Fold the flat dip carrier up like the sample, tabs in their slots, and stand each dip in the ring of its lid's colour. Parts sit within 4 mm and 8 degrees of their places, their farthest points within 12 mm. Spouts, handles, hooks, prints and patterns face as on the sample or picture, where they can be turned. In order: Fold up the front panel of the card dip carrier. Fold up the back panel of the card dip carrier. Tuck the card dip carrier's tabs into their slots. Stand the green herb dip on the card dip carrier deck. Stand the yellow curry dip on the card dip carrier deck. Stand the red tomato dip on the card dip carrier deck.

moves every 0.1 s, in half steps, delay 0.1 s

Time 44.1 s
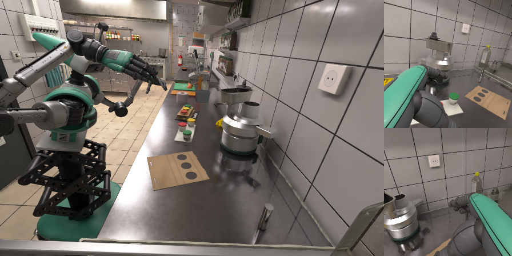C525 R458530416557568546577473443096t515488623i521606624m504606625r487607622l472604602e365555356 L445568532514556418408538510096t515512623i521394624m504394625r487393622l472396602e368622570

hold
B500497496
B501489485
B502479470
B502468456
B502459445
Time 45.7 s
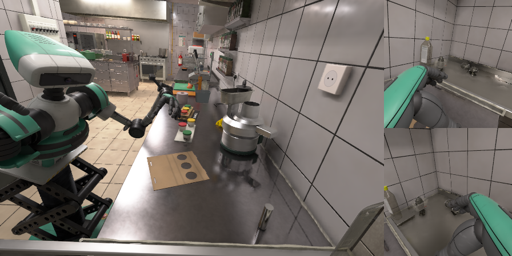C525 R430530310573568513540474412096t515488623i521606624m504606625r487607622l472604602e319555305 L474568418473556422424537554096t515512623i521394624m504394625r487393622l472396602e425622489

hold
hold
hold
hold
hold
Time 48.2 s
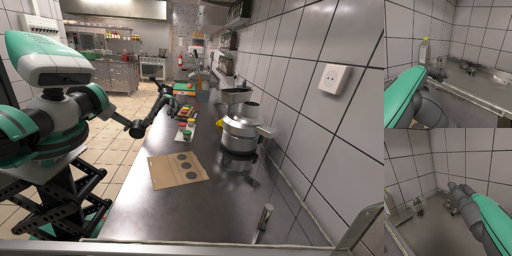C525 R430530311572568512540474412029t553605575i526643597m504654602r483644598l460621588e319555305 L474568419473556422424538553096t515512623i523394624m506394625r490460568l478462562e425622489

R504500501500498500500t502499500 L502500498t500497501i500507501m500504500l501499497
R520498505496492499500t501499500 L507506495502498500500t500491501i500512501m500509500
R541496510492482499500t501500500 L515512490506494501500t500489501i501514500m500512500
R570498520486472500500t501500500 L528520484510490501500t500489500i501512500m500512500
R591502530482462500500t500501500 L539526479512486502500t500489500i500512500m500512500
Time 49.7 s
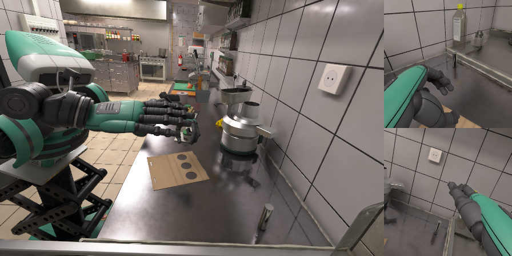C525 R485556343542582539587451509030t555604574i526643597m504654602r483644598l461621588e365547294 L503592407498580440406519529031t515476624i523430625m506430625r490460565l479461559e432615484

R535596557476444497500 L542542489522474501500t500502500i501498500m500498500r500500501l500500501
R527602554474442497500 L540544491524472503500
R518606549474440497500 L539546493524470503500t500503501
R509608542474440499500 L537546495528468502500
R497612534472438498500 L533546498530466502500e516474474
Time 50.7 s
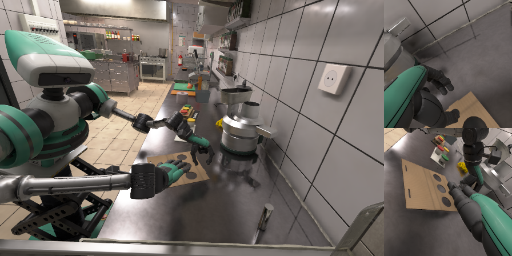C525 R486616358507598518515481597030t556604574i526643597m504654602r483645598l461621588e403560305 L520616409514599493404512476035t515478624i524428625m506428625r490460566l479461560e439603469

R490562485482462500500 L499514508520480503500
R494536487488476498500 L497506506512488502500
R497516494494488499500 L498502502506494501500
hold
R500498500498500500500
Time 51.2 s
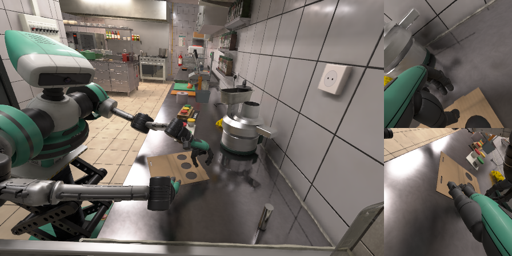C525 R485626355505599510494491599030t556604574i526643597m504654602r483645598l461621588e408562308 L520618410513599505407514467035t515478624i524428625m506428625r490460566l479461560e440600465

hold
hold
hold
Le508482515
Le515466526
L498498502e515458526
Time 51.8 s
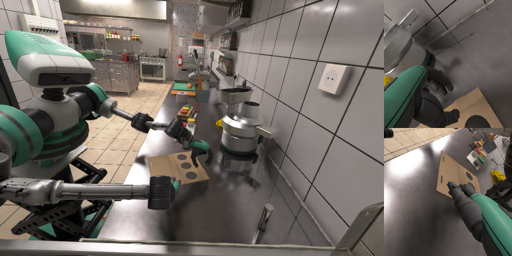C525 R485626355505599509494491599030t556604574i526643597m504654602r483645598l461621587e409562308 L520618410513599505407514467035t515478624i524428625m506428625r490460566l479461560e441599466

Le511456524
L498498500e509454519
L500500500e508460515
Le505476509
hold
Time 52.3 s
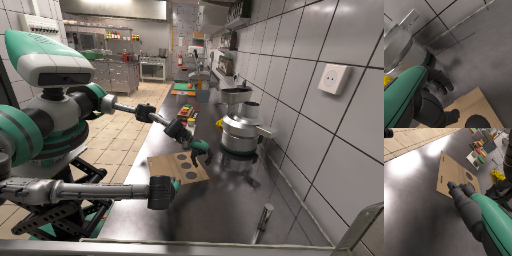C525 R485626355505599509494491599030t556604574i526643597m504654602r483645598l460622587e409562308 L520618411513599505407514467035t515478624i524428625m506428625r490460566l479461560e444586472

hold
hold
R497510510 L502504502497500506500
R498524518 L504508503496500512500
R496538528 L508512503493498519500
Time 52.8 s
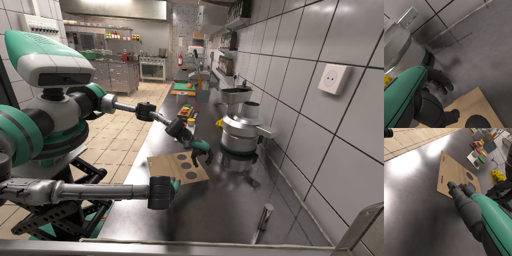C525 R485628357505599509494491599030t556604574i526643597m504654602r483645598l460622587e409563309 L521619411509600503406510467035t515478624i524428625m506428625r490460566l479461560e444586471

R495544534 L511514506491498523500
R498544532 L513516508491498525500
R499540526 L513516506491498525500
R498536514 L512514504491498523500
R500530502 L510514503493498519500
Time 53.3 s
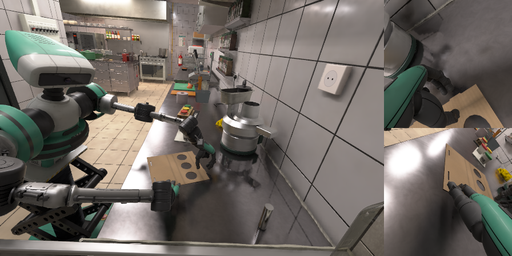C525 R484640364505599509494491599031t556604574i526643596m504656599r483645598l460622587e412567311 L523624412486599495408485465035t515478624i524428625m506428625r490460566l479461560e444584463

R501530496i500499501m501499501l499502497 L506514503496500512500
R501536494i500499502 L502516502497500504500
R501540494i501499502m501496505e511504510 L502516502
R501542494m501495506e511498512 L502514500
Ri501494507m500491511r499496505e513496512
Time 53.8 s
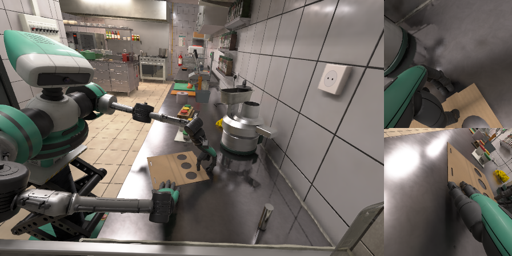C525 R484643363506599515494486599037t556604574i527650589m504661592r483649592l460622587e412570311 L523626412481598492408480465034t515478624i524429625m506428625r490460566l479461560e443584461

R501530496i501493509m500489514r499494508
R501528496i501492510m501486517r499492510
Ri501491512m501485518 Li500498501
Ri501490513m501484519r499493509 L500510500
Ri501490513m501483519r499492509 L492510497
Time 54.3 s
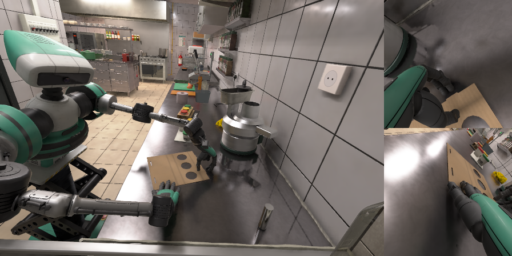C525 R484644363506598517493483598036t556604574i527649589m504660593r482649592l460622587e413570311 L523626412482598492408480465034t515478624i524429625m506428625r490460566l479461560e443585461

Ri501489513m501483520r499491510 L483508494
Ri501489514m501482520r499491510 L479504493
Ri501488514m501481520r499491510 L479500491
Ri501487515r499490510 L485492492i499500500
R499534492479500503500i500486515m500480520r499490511 L487482492i499502500m499507500
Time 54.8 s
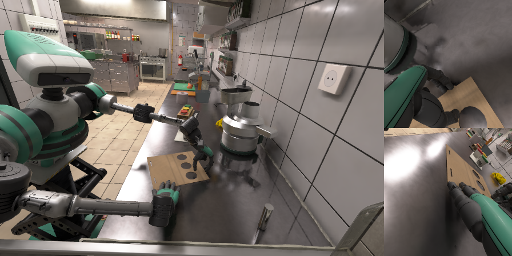C525 R484643364506598518493482598034t556604574i527647592m505658596r483646595l460622587e413570311 L519625411482598493408480465041t515478624i524423626m507421626r490460566l479461560e444586464

R499534492i500486515m500480520r499490511 L487464492502500500500i499505499m499510499
Ri500486515m500479521 L481452489502500498500i499507499m499512498
Ri500485515m500481519r499490510 L474446486502502498500i500506499m499515497e505478511
Rm500480519 L470442484502502498500i501501500m500519496e503474510
Rm500478520 L485450490m500522495
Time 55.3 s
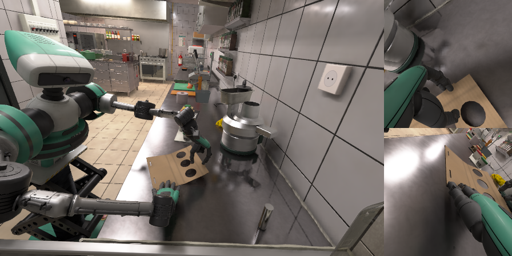C525 R484643364506598519492481598032t556604574i527645595m504656598r483645598l460622587e413570311 L515613410485599494408484465041t515478624i523429625m506416628r490460566l479461560e444583466

Ri500484515m500478520 L508464501500500502500m499524494
Rm500478520r499492508 L531510522497500510500m499520494
Ri500484515m501478520 L547548541494500517500m500504498
Rm501477520r500493507l500502498 L539568542493498521500m501492503
Ri501484514 L522566529494498517500m501489504
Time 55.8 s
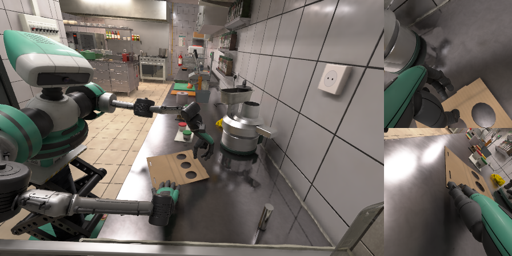C525 R484642364506598519492481598031t556604574i526644596m504655600r482644599l460622586e413570311 L520615416475596491410474466030t515478624i524429626m506436623r490460566l479461560e444580464

Rm501477521 L508556519494500513500
Rm501476521r500494506l500501498 L502542512497500510500m500496501
Ri501484515 L503524504499500506500
Rl500499500 L504510499
Rr499495505l500499501
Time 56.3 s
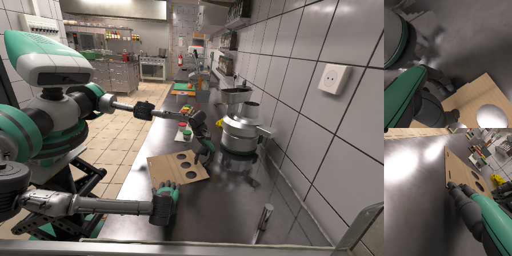C525 R484642364506598519492481598031t556604574i527644597m504655600r482643599l460623584e413570311 L520624419468594488412466467034t515478624i524429626m507428626r490460566l479461560e444583465

Rm501476521
Rr499496504
hold
Ri501483514 L506504497
Rr500496503 L509506495
Rr500497503
Ri500483515 L506506497
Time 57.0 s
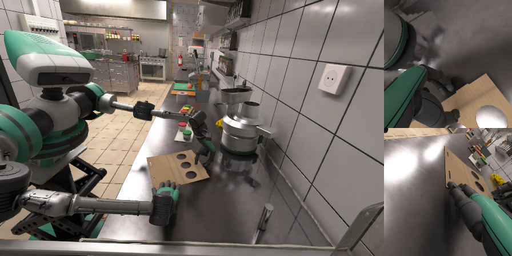C525 R484642364506598519493481598030t556604574i527643596m504655601r482643599l460623585e413570311 L520624419468594488412466467034t515478624i524429626m507428626r490460566l479461560e444583464

Ri500484515r500496504
Rm501474521r500497503
Ri500483515
L508506487503500494500
Ri500483515m501474521 L511510475506498487500
Rm501474521r500499502 L511512465506498485500
L505512464506498485500
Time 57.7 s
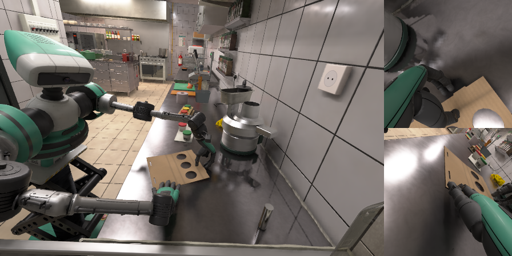C525 R484642365506598519493481598030t556604574i527643597m505654601r482643599l460623585e413570311 L521625416475596490410473465034t515478624i524429626m507428626r490460566l479461560e444584462

L494508471504500488500
Ri500484515m501473521 L484502482503500496500
Rr500499501 L483486490502500500500
Rr500498502 L482466487502500498500m500503499
Rm500473522 L476450485501500496500i499506499m499507498e506482517
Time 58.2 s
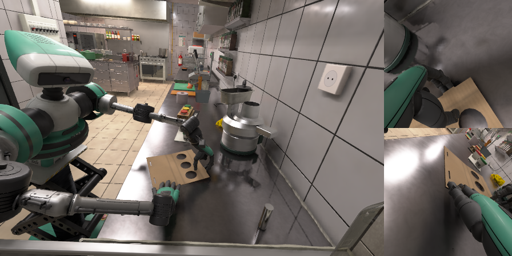C525 R484642365505598519493481598030t556604574i528643597m505654601r483644599l460623585e413570311 L519624411482598493409481464040t515478624i525423626m507423627r490460566l479461560e444585463

Ri499484514r499499501 L470444484502502498500i499508499m499509498
Rm500472522r499499500 L483442492502500498500i499505499m500502500
L502452498i499504499
Rr500499500 L526486518497500506500m500499500
Rm500472523r500500501 L546530536496500516500m500499500
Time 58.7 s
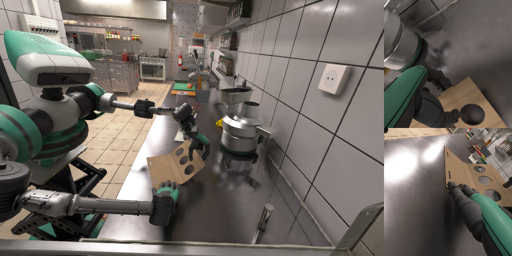C525 R484642364505598519493481598030t556604574i527643597m504654601r482644598l460623585e413570311 L514609409485599494408484464034t515478624i523430625m506429625r490460566l479461560e444580465

Rr501500500 L543558542493500519500i500501500
Rm501472523 L526566534491500519500i500498501
L511562526494500515500i501497501
Rr500499501 L504548515496500512500
Rr500498502 L503528506
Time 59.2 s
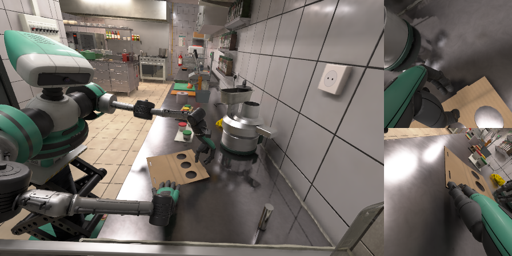C525 R484642364505598519493481598031t556604574i527644597m504655600r482644598l460623585e413570311 L520622419470595488412467465034t515478624i524429625m506428625r490460566l479461560e444583464

Rm500471523
Ri499483515
Rr500499502
hold
Rm501470523 L499510496
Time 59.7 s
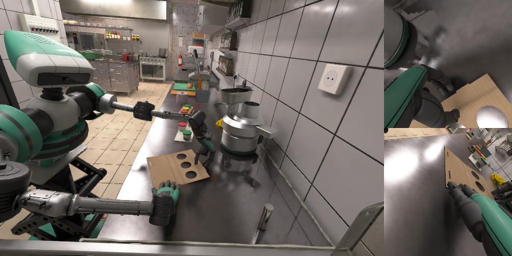C525 R484642364505598519493481598030t556604574i527643597m504654601r482644599l460623585e413570311 L520624419469594488413466465035t515478624i524428626m506428625r490460566l479461560e444583464

Rr500501500 L493514493
L487508490
Ri500484515r501501499 L483498490
Rr500501499 L487486492
L493476493
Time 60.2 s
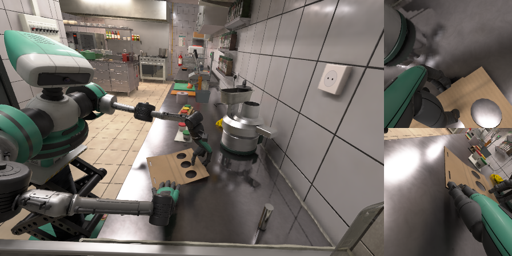C525 R484642365506598519492481598030t556604574i527643597m504654601r483645598l460623585e413570311 L516624418469594488412466465035t515478624i524428626m506428625r490460566l479461560e444586467

Ri500484514 L499482494
Rr500499500
hold
Li499501500
L504504499t500498500i499503500m500502500
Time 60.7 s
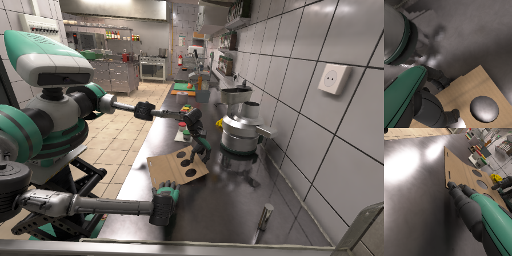C525 R484642365505598519493481598030t556604574i527643597m504654601r482645597l460623585e413570311 L515621417469594488413466465035t515478624i524428626m506428625r490460566l479461560e444585468

L504502499t500495500i500506500m500505500
L504500499498500500500i500501500m500505500
Rm501471523 L504494499496498497500t500495500m500505500e500496516
L502488500495498495500t500496500m500505500
L500484500495498493500t500496500m500505500
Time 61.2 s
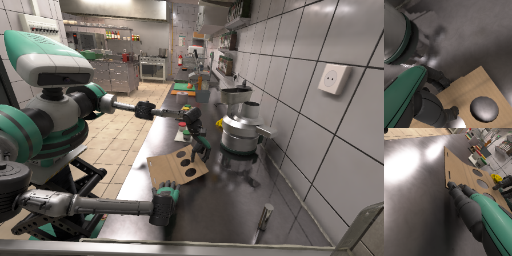C525 R484642365505598519493481598030t556604574i527643597m504654601r482645597l460623585e413570311 L515619417471595485412468465024t515471624i523429626m506435626r490460566l479461560e444585471

L498484500493496495500t500496500m500500499
Ri500485514 L496482497493496493500t500496500m500499500
L494482497493496491500t499496500
L493480495491498491500t499496500
L493482495491498491500t500496500
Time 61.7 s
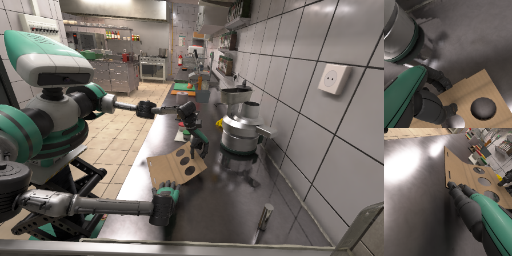C525 R484642364505598519493481598031t556604574i527644597m504654601r482645597l460623585e413570311 L513613417479595478411472465019t515466624i523429626m506434626r490460566l479461560e444586476

Ri499484514 L493484495493496493500t500496500
L493486495495498495500t500496500m500501499
L497492496497498496500t500496500
L501496496t500496500
Li500501500
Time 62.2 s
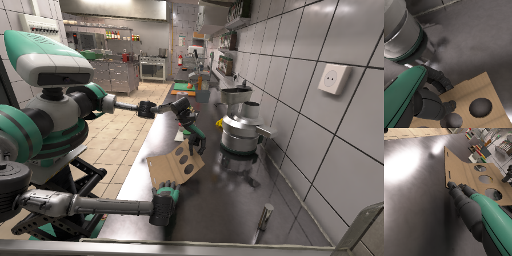C525 R484642364505598519493481598030t556604574i527643597m504654601r482645597l460623585e413570311 L510609416486595472410476464014t515460625i523429626m506434626r490460566l479461560e443588482

Lt500497498i500504499m500504499r500500499l500500499
Lt501491495i500507498m500507497r500500497l500500497
Lt502484493i499510498m499510496l501500497
Lt502485493i499508498m499509496r500500497
Lt501490495r500500497l501499497
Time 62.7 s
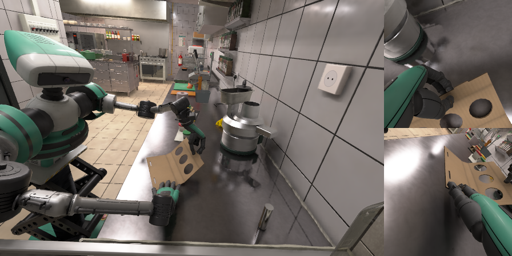C525 R484642364505598519493481598030t556604574i527643597m504654601r482645597l460623585e413570311 L510609416486595472410476464000t516451621i523436624m506438624r490460563l479461557e443588482

L504504499500500500500i499506498m500508497
Lr500500497l500500498
Lr500500497l500500498
Lt501490496l500500498
Lr500499497l500499498
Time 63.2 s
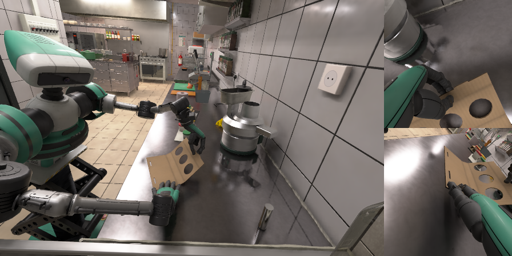C525 R484642364505598519493481598030t556604574i527643597m504654601r482645597l460623585e413570311 L510609416486595472410476464000t516451621i523437624m506438624r490460559l479460553e443588482

hold
hold
L493496493503500492500r500499499l500499499
L478486487509500479500
L453476477515500464500
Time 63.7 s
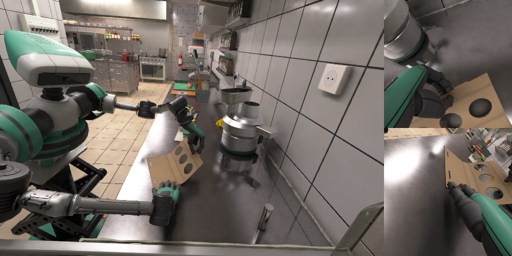C525 R484642364505598519493481598030t556604574i527643597m504654601r482645597l460623585e413570311 L509607415491596473409481464000t516451621i523436624m506438624r490459557l478459552e443588482

L432470469521500450500m500508497r499499499
Rm500470523 L416476462524500443500e499492510
L411486460524500443500e503488492
Ri500485515 L413500460524500445500
L419512461521502448500e509480461
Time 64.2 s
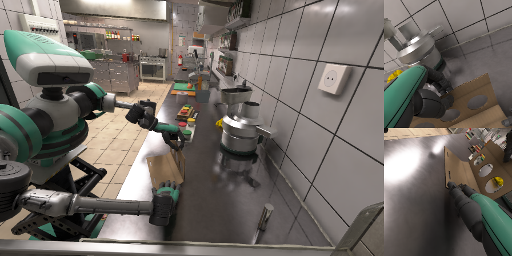C525 R484642364505598519493481598030t556604574i527643597m504654601r482645597l460623585e413570311 L487600407544590494415539466000t516451621i523437624m507438624r490458556l478458551e443587484

L434518465518502460500e516414460
Ri500485514m501470523 L453520473514500472500e509354447
L478516487511498479500e497366449
Ri500486513 L504508499508498489500e493428475
Ri500485513 L533502510504498497500e497476508
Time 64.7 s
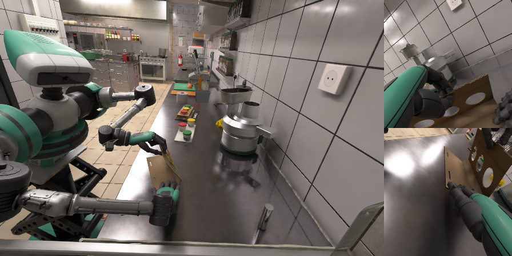C525 R484642364505598519493481598030t556604574i526644597m504654601r482645597l460623585e413570311 L476603402567574504429565472000t515451621i523438624m507438624r490458556l478458551e444562473

Ri500486513 L564498521502500498500e497490526
L585504530503500496500e495492534
Ri500485513m501471523 L592516533503500492500m499509496r500499500e497502534
L592534533503500490500e500516526
L587554532505500491500e503524510
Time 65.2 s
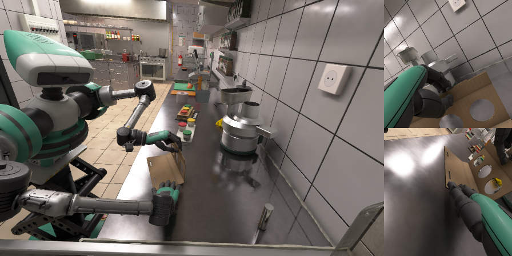C525 R484642364506598519493481598030t556604574i526643597m504654601r482645597l460623585e413570311 L494603409571570505433569473000t516450621i523435624m507438625r490457556l478458551e443561480

L573566526505500491500e504530501
L556570520505500491500t500492497i500509498e505536493
L539566513503500492500e505536491
Rm501470523 L525556507503500494500e505530491
L516538504e503520492
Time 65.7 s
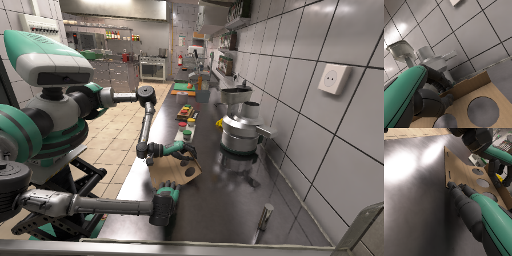C525 R484642364505598519493481598030t556604574i527643597m504654601r482645597l460623585e413570311 L510619415577563508440576476000t516449621i524435625m507437625r490457556l478458551e444570480

L506520501
L502508498500500500500
hold
Ri500485514
Lt499493497m499511495
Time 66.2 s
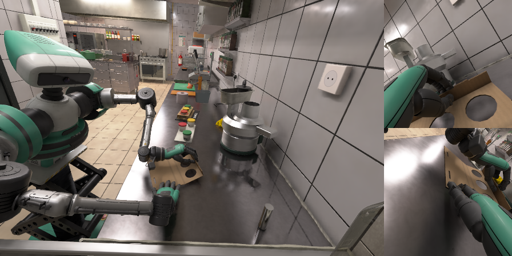C525 R484642364505598519493481598030t556604574i527643597m504654601r482645597l460623585e413570311 L510621416578563508441577476000t516449621i524435625m507437625r490457556l478458551e444571479

L502500498t499496498i499504498m499506497
L504490499t500499500i500501500m500501500
L508478499499500504500t500501500i500499500m500499500
L514464500499498510500t500502500i500499500m500498500
L520446499499494520500t500502500i500499500m500498500e494462511
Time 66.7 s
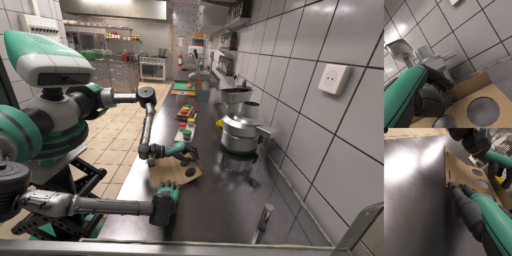C525 R484642364505598519493481598030t556604574i527643597m504654601r482645597l460623585e413570311 L511616416575565508438574476005t517454622i524432625m506435625r490457556l478458551e444568481

L525422497498490532500t500500499i500499500m500498500e490446511
L534414501496490542500t499512500i500493500m500493499r500501502l500501501
L551426509497490550500t499524502i500487500m500487500r500500504l501502505
L572460518495492552500t499528503i500483500m500484500r500501504l500501503
L590508524493494550500t499526502i500482500m500483500r500502506l500501502
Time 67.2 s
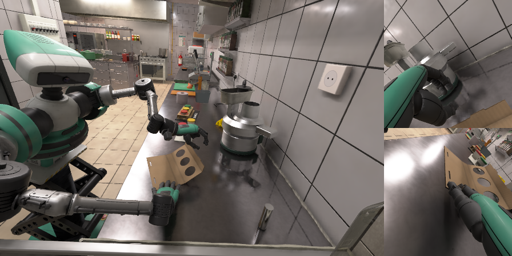C525 R484642364506598519493481598030t556604574i527643597m504654601r482645597l460623585e413570311 L520597418543589511417545467038t516474624i524420625m506422625r490458560l478460555e442558482

L589552528494496542500t499523501i500482500m500483500r500502505l501502503
L568576521494498529500t500521500i500483500m500482500r500501504e511534463
L531566508495500520500t501517500m500482500r500500502
Ri499485514 L487528492t500516498i500494499r500500502l500500501
L460488481500500502500i500497499r500500501l500499501
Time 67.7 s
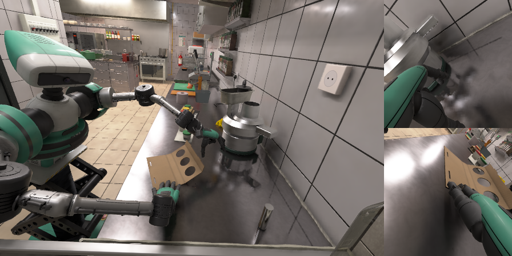C525 R484642364505598520493481598030t556604574i527643597m505654601r482645597l460623585e413570311 L531610422519598507409520464096t515506625i524397625m507395625r490460565l479462558e444564476

L453462477m500499500
Rm501471523 L449454477498500502500t500503499l500499501
Rm501471523 L441460476492502503500
L433470473484502502500e491478533
L427482472478504501500e490486541
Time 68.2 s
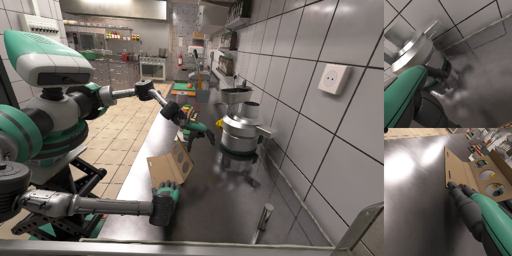C525 R484642364505598519493481598030t556604574i527644597m504654601r482645597l460623585e413570311 L514598416519598500409518464096t515511623i524394624m507394625r490460566l478461559e442558483

L425496472474504500500e489498549
L423514471470504500500
L425530472470502500500
L431542473473502502500t501502499
L443554476477502507500
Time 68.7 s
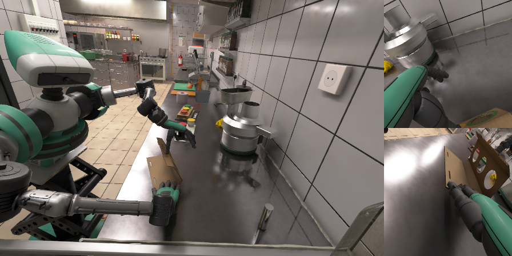C525 R484642364505598519493481598030t556604574i527644597m504654601r482645597l460623585e413570311 L492602408520594474408510463096t515512623i524394624m507394625r490460566l478461559e440562494

L454562480480502511500e497528522
L468568486484500516500
L479568489485500520500t499500500
L489564492489500521500t499498500
Rm501470523 L497552496494500517500t499497501
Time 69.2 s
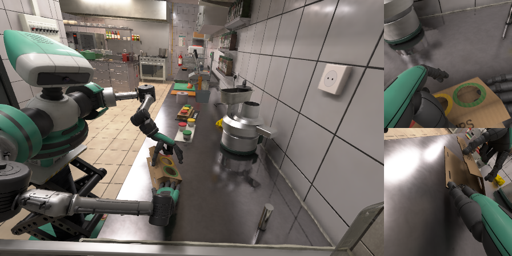C525 R484642364505598519493481598030t556604574i527644597m504654601r482645597l460623585e413570311 L482617404508591460407492464096t516513622i524394624m507394625r490460566l478461559e440569498

L501536496496500512500t499496501
L504518499t499495501
hold
Ri500484514
Li499501500
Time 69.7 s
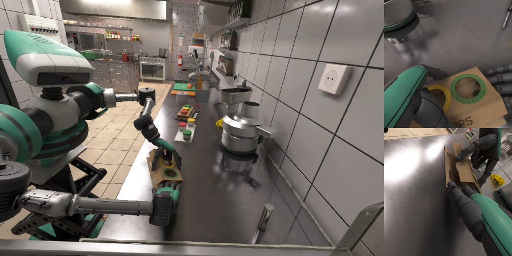C525 R484642364505598519493481598030t556604574i527644597m504654601r482645597l460623585e413570311 L481623404502590457408485464096t516509623i524394624m507394625r490460566l478461559e440573498

hold
hold
hold
Ri500485513m501471523
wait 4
Ri500485514
Li500502500
hold
Li500504501
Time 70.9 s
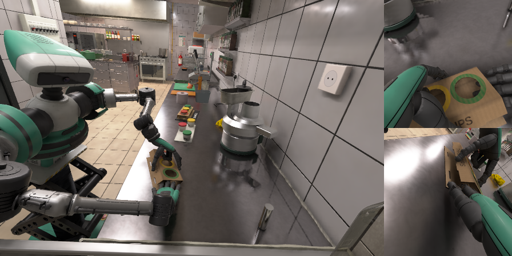C525 R484642364505598519493481598030t556604574i527644596m504654601r482645597l460623585e413570311 L482623404503590457408485464096t516509623i523394624m507394625r490460566l478461559e440573498

Li500505502
Li500507503
Li499508503
Li499509502
L501506496500500500500t499493502i500504501m500505500
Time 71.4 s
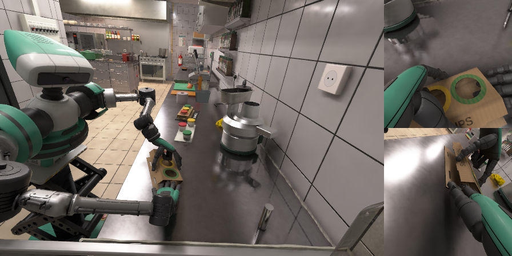C525 R484642364505598519493481598030t556604574i527644597m504654601r482645597l460623585e413570311 L482622404503590457408486464096t515509623i524396625m507394625r490460566l478461559e440573499

Rm501470523 L493506491499502496500i500501501m500511500
L489510490499502490500t500494501m500512500
L491514493500500482500t500494501i499507502m500500501e500500500
L491514493499500480500t500490502i499510503m500501501r500500498l501500499e500500498
L489510490499500480500t500484502i499513503m500504501r500500497l501500497
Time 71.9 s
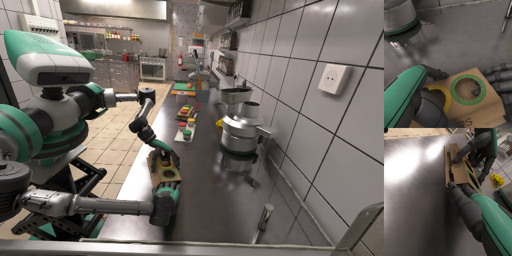C525 R484642364505598519493481598030t556604574i527644597m505654601r482645597l460623585e413570311 L480623403515589457407497464091t515503625i524396625m506397626r490460566l479461559e440573499

Ri500484515 L489510492498502484500t500486501m500506500
L493510493501502490500t500489501i499513503m500506501r500500497l501500497
Lm500506500r500500497
L499504494499500506500l500500498
L501504494497500508500r500500497l500500498
